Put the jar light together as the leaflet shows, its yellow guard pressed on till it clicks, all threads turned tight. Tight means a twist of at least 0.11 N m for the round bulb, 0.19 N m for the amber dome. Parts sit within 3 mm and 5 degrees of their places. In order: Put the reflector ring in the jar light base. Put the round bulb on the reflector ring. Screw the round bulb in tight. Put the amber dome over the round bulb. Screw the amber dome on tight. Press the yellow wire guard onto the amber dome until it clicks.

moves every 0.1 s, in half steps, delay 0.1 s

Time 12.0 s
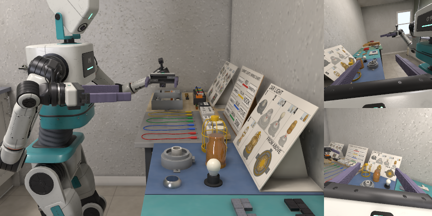C514 R470546482592507539539500408128e373600485 L497561604494507400400499506128e432584681

hold
B500500506
B500500520
B500500537
R500500503 L500500503 B500500551
B500500559
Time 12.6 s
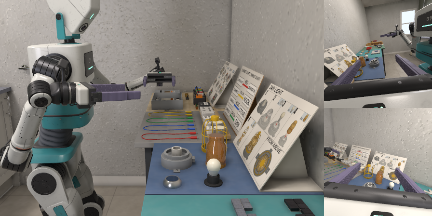C514 R478546489588507546546500411128e378600485 L494561613502507400400499498128e425584684

R502500501 L499500502 B500500559
B500500551
B500500538
B500500520
R500500497
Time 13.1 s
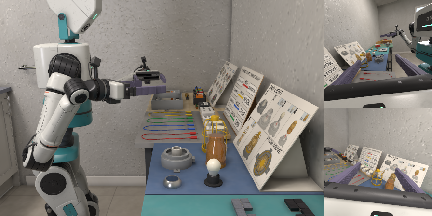C514 R492546508578507562562500422128e396600485 L485561633521507402402499479128e402584690

R498500496 L501500496
hold
hold
hold
R508514486497508508460
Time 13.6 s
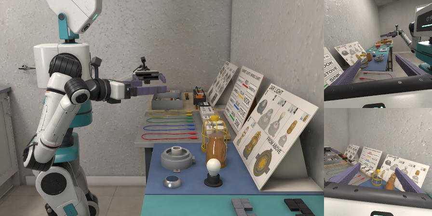C514 R492546507578507562562500421128e396600485 L485561633521507402402499479128e402584690

R516532467495516516500
R524548451495520521500
R531562438492524524500
R534572433491526526500
R534576433491528526500
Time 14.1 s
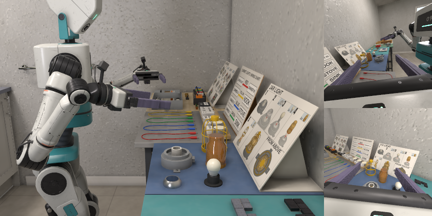C514 R498558495585524547547506412127e393597482 L485561633521507402402499479128e402584690

R532580437491528526500
R528582441493526527500
R525582449493526527500
R522584457491526526500
R518588469491526526500
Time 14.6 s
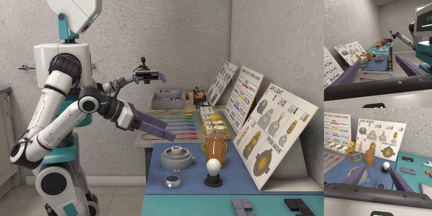C514 R506581479584548523522508403088e391594478 L485561633521507402402499479128e402584690

R513592475491528526500
R509594482491528526500
R504592491493526527500
R504572495492522524500
R502548497494516518500
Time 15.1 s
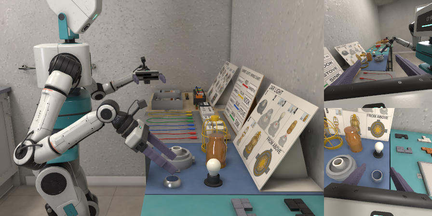C514 R509606475573569499496503400088e393596479 L485561633521507402402499479128e402584690

R500522500497510510500
R498506499
hold
hold
R499516502
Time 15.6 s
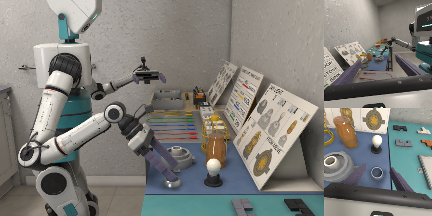C514 R509610474568573493490500401088e397597479 L485561633521507402402499479128e402584690

R499534502498498499500
R500536500
R499530502
R499518502
hold
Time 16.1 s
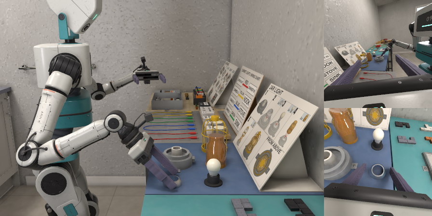C514 R509618475568573493491500400088e394597482 L485561633521507402402499479128e402584690

hold
hold
R500498500500500500469
hold
hold
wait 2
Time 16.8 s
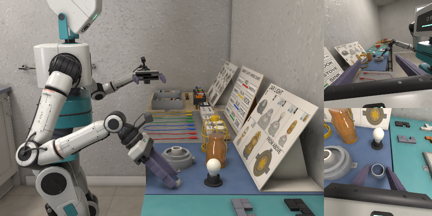C514 R509618475568573493491500400061e393597482 L485561633521507402402499479128e402584690

hold
R502490501500498500496
R502472504500494500500
R501456516500486500500
R502446534500476500500
R505446554500472500500
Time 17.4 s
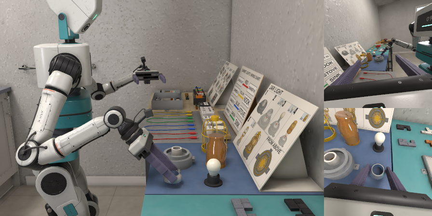C514 R509612476569573497496500400060e395596479 L485561633521507402402499479128e402584690

R509452572500470500500
R510460587500470500500
R511468597502470501500
R511478600502470501500
R512488595500470500500e550498492
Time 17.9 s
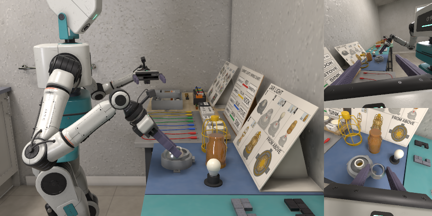C514 R511600497566573516524499403060e406592470 L485561633521507402402499479128e402584690

R509498579501472498500
R505508551503476500500
R503512527503484500500
R500506510500494500500
hold
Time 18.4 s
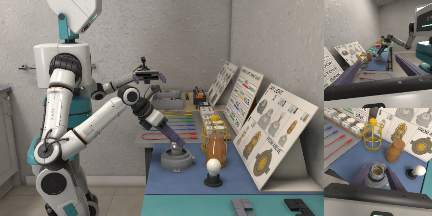C514 R514600515561573531545500411060e414591469 L485561633521507402402499479128e402584690

hold
R501500498
R501502498
R501506498501500498500
R500510500
R500510500
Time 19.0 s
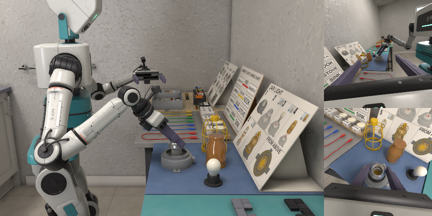C514 R514601515561573531546500411060e414591469 L485561633521507402402499479128e402584690

R500510500
R500508500
R500508500
R500510500
R500512500
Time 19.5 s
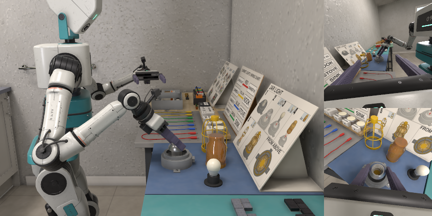C514 R514603515561572531545500411060e412592470 L485561633521507402402499479128e402584690

R500512500
R500512500
R500510500
R500508500
hold
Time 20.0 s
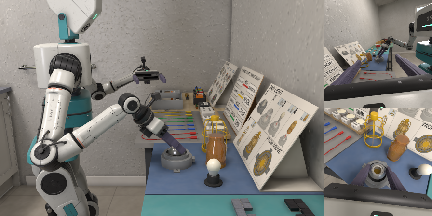C514 R514607515561572531546500411060e410593471 L485561633521507402402499479128e402584690

hold
hold
R500500500500500500514
hold
hold
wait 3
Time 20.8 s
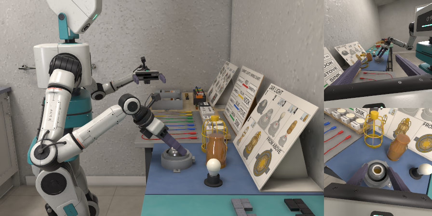C514 R514607515561572531546500411074e410593471 L485561633521507402402499479128e402584690

R500490500
R500476500
R504468495497496508500
R511470485490490520500
R525476466483486527500
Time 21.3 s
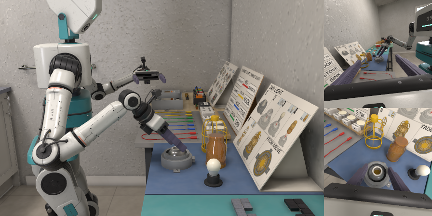C514 R514603514560574531547500411074e414591468 L485561633521507402402499479128e402584690

R539478444481486529500
R548480428481486529500
R552482422481484529500e591412475
R552486422480486527500e585422493
R550492425479488525500e577440510
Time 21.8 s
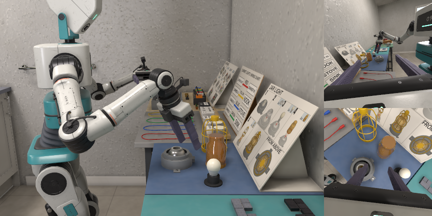C514 R525597499532592524559500419074e441569457 L485561633521507402402499479128e402584690

R549496427479488522500e577458527
R549500430479488522500
R547506440479486522500
R534512458479488519500e560466539
R519512477482492514500e538470526
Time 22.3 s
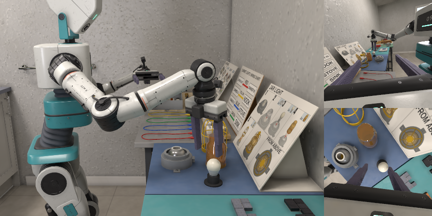C514 R537596479507599508568501427074e463557465 L485561633521507402402499479128e402584690

R510506490
R504504498497498500500
R502502501
hold
hold
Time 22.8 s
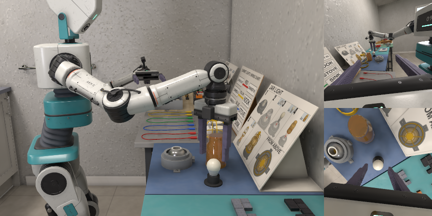C514 R540598475500600501571501430074e468553468 L485561633521507402402499479128e402584690

R502516501
R502532501
R500546503498500499500
R499550502
R500542500
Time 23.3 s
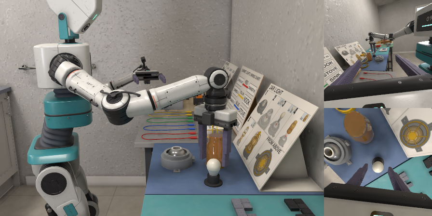C514 R540604476500600500571500430074e467555468 L485561633521507402402499479128e402584690

R501528498
R500514500
hold
R500500500
hold
